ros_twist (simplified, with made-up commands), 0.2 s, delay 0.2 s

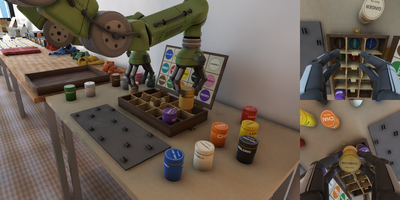R 529 -211 936, -1 0 -100, -91 42 1, 33, tips 19 -24 146, 18 25 146, -18 24 146, -18 -25 146. L 533 63 890, 0 0 -100, 100 -2 0, 50, tips 18 33 147, 18 -33 147, -18 -33 146, -18 33 147. Base. Camera -14 -642 1189, 60 70 -39, 76 -65 1

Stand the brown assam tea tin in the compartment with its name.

right_twist: {linear: {x: 0.142, y: 0.166, z: 0.002}, angular: {x: -0.02, y: -0.02, z: 0.68}}
right_gripper: {position: 0.019}
right_thumb: {thumb_x: 0.000, thumb_y: 0.000, thumb_z: 0.000}
right_index: {index_x: 0.000, index_y: 0.000, index_z: 0.000}
right_middle: {middle_x: 0.000, middle_y: 0.000, middle_z: 0.000}
right_ring: {ring_x: 0.000, ring_y: 0.000, ring_z: 0.000}
left_twist: {linear: {x: 0.048, y: 0.226, z: 0.000}, angular: {x: 0.00, y: 0.00, z: 0.00}}
left_gripper: {position: 0.050}
left_thumb: {thumb_x: 0.000, thumb_y: 0.000, thumb_z: 0.000}
left_index: {index_x: 0.000, index_y: 0.000, index_z: 0.000}
left_middle: {middle_x: 0.000, middle_y: 0.000, middle_z: 0.000}
left_ring: {ring_x: 0.000, ring_y: 0.000, ring_z: 0.000}
cmd_vel: {linear: {x: 0.000, y: 0.000}, angular: {z: 0.00}}
